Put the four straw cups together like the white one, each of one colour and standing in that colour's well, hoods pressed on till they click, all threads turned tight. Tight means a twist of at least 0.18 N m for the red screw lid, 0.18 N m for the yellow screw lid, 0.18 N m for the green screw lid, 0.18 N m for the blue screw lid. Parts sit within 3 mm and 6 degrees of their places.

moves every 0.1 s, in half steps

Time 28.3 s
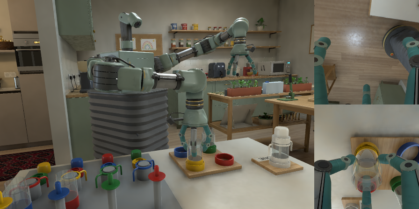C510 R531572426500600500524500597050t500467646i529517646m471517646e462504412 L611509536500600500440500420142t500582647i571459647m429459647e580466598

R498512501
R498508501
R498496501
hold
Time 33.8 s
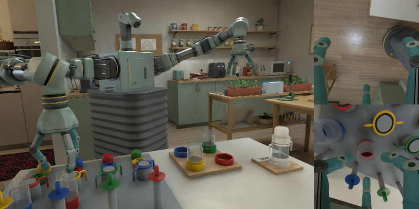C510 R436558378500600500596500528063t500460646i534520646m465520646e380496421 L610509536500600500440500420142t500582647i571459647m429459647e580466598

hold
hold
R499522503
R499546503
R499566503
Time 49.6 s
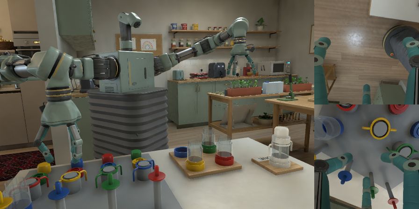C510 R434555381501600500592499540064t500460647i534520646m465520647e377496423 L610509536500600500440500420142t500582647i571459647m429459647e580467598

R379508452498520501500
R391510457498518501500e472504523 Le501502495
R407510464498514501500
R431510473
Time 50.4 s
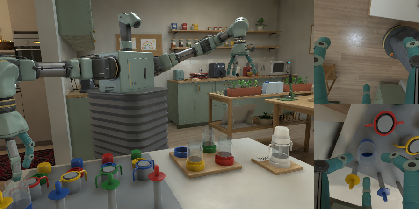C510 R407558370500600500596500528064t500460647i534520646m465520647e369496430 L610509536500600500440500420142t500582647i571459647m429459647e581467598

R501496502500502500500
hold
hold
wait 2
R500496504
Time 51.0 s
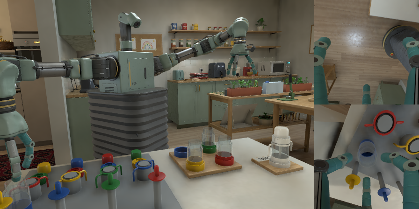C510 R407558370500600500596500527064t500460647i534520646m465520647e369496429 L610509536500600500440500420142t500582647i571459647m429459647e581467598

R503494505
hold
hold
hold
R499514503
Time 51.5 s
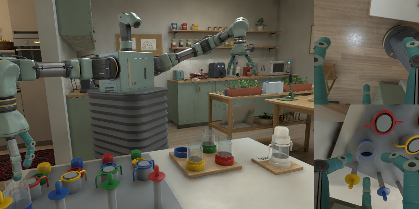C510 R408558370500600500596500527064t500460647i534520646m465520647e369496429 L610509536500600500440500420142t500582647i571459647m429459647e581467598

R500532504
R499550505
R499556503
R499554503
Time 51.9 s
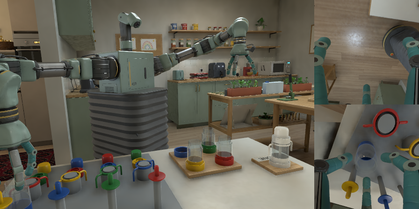C510 R408564371500600500596500527064t500460647i534520646m465520647e369496429 L610509536500600500440500420142t500582647i571459647m429459647e581467598

R499546503
R499534503
R499522503
R499512503
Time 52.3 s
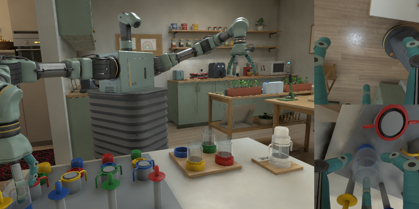C510 R408573371500600500596500527064t500460647i534520646m465520647e370497428 L610509536500600500440500420142t500582647i571459647m429459647e581467598

hold
R499498503
hold
hold
Rt500509500i493496501m508496500
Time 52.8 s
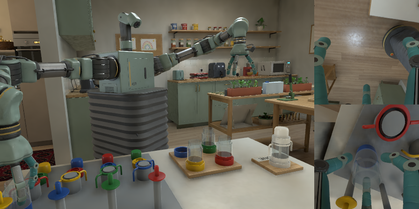C510 R408574371500600500596500527063t500461647i534520646m465520647e370497428 L610509536500600500440500420142t500582647i571459647m429459647e581467598

Rt500502499i499499500m502499499
Rt500505498i493496498m507496498
Rt500505500i495497500m505497500
Rt500503501i499500501m503498501
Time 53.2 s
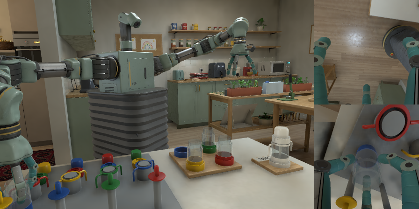C510 R408574371500600500596500527052t500466647i530517647m470517647e370497428 L610509536500600500440500420142t500582647i571459647m429459647e581467598

Rt500501500i497498499m503498499
Rt500505498i491495497m508495497
Rt500509497i487493495m512493495
hold
Ri489494496
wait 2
R502478503m511494497
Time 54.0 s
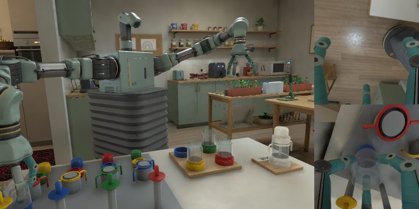C510 R408574371500600500596500527050t500466646i529516646m471516646e370497428 L610509536500600500440500420142t500582647i571459647m429459647e581467598

R507456508500498500500
R523436519500494500500
R541428534500488500500
R564430550500480500500e499498498
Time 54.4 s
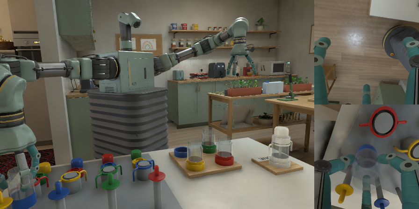C510 R411565373500600500595500530051t500466646i529516646m471517646e369496429 L610509536500600500440500420142t500582647i571459647m429459647e580467598

R581436564500476500500e507500491
R596448573500472500500e516502484
R603458577500472500500e526500478
R604468578500472500500e536500470
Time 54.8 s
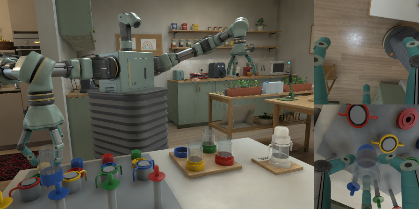C510 R427556385500600500589500545051t500466646i529516646m471517646e371496428 L610509536500600500440500420142t500582647i571459647m429459647e580467598

R604474578500472500500
R603478581500472500500
R606480582502472499500
R606484582502472499500
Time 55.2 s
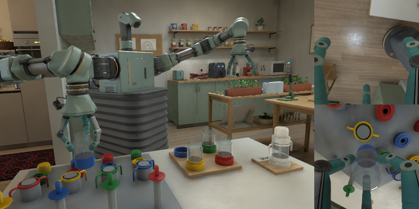C510 R445552398500600499580501560051t500466646i529516646m471517646e379496422 L610509536500600500440500420142t500582647i571459647m429459647e581467598

R606488582502472499500
R605492580500472500500
R605496580500472500500e603496454 Le501500495
R605498580500472500500
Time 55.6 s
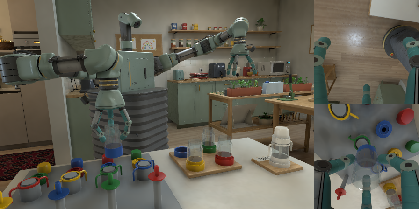C510 R464551412500600499569501573051t500466646i529516646m471517646e394496413 L611509536500600500440500420142t500582647i571459647m429459647e580467598

R605500580502472499500
R606502582502472499500
R605504580502472499500i490493497
R605508580500472500500
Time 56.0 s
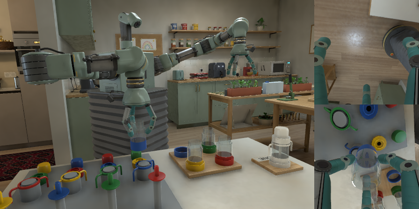C510 R483552426499600500555500583051t500466646i529516646m471517646e416496407 L611509536500600500440500420142t500582647i571459647m429459647e580467598

R605512580499472498500
R605516580501472497500
R604518578501472497500
R600524576502472499500e635514521
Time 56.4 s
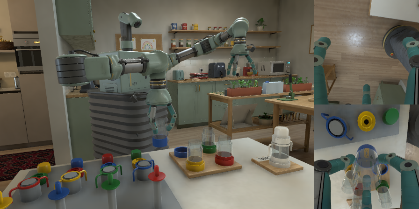C510 R502555440500600500540500592051t500466646i529516646m472517646e441498407 L611509536500600500440500420142t500582647i571459647m429459647e580467598

R595528574500474500500e630512528
R582532565500478500500
R569532555499482498500
R550528538
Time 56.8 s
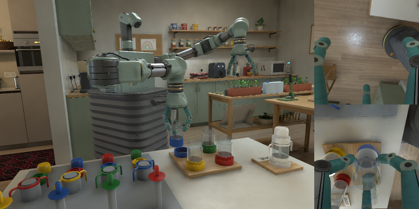C510 R518561452499600500526500596051t500466646i529516646m472517646e461501411 L611509536500600500440500420142t500582647i571459647m429459647e580467598

R534524526501494497500
R517514513
hold
R498498501
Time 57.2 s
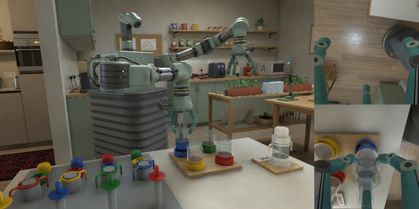C510 R523564455500600500524500597051t500466646i529516646m472517646e466503414 L611509536500600500440500420142t500582647i571459647m429459647e580467598

hold
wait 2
Rt500509497i489495497m510493497
R496498498
hold
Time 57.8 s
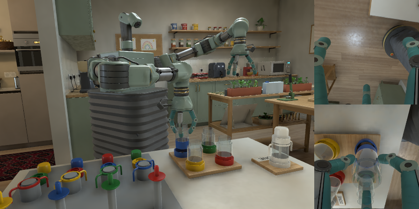C510 R523564455500600500524500597050t500467646i529517646m471516646e466503414 L611509536500600500440500420142t500582647i571459647m429459647e580467598

hold
R496498500
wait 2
R497498499
R497500499
R497502499
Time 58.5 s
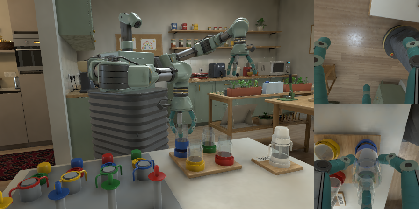C510 R523564455500600500524500597050t500467646i529517646m471516646e466503413 L611509536500600500440500420142t500582647i571459647m429459647e580467598

R497504499
R497504499
R497506499i490493497m511494496
R497508499
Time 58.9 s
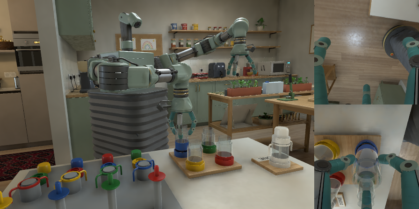C510 R523565455500600500524500597050t500467646i529517646m471517646e466504413 L611509536500600500440500420142t500582647i571459647m429459647e580467598

R498510501
R498510501
R498510501
R497510499
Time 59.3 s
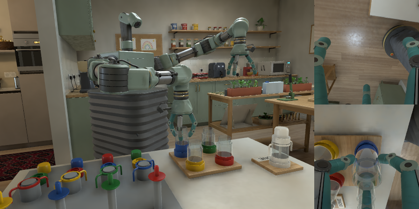C510 R523568455500600500524500597050t500467646i529516646m472517646e466506414 L611509536500600500440500420142t500582647i571459647m429459647e580467598

R497510499
R497510499
R498510501
R498510501
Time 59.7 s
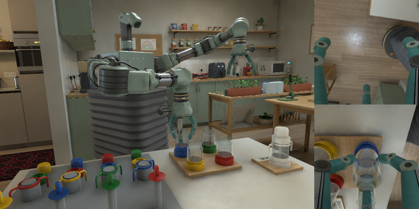C510 R523570455500600500524500597050t500467646i529516646m472517646e465507414 L611509536500600500440500420142t500582647i571459647m429459647e580467598

R498510501
R497508499
R496508500
R497508502
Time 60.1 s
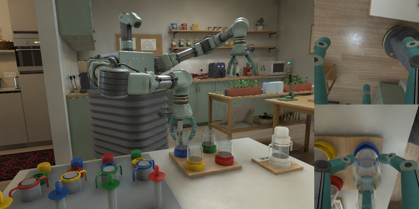C510 R523572455500600500524500597050t500467646i529516646m472517646e465508414 L611509536500600500440500420142t500582647i571459647m429459647e580467598

R497506502
R498498501
hold
hold
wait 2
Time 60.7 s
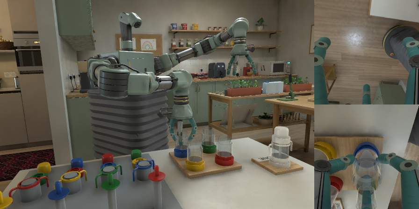C510 R523572455500600500524500597050t500467646i529516646m472517646e465509414 L611509536500600500440500420142t500582647i571459647m429459647e580467598

hold
Rt500507498i491496498m508494498
Rt500503499i497498499m503498499
Rt500499500i501500500m499500500
Rt500498500i502501500m499501500
Rt500497500i503502500m498502500
Rt500497500i503502500m497502500
Rm497502500
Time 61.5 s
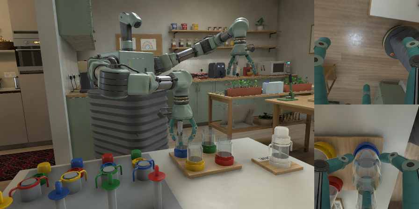C510 R523572455500600500524500597059t500462646i533518646m468519646e465509414 L611509536500600500440500420142t500582647i571459647m429459647e580467598

Rt500498500i502501500m497501500
Ri501501500
R497496499i501501500
R497494499
R497478499
R497460502
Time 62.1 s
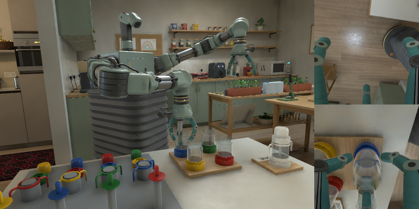C510 R523572455500600500524500597062t500461646i535519646m466519646e465508414 L611509536500600500440500420142t500582647i571459647m429459647e580467598

R496438500
R493428495
R477434476500498500500
R459448457500496500500
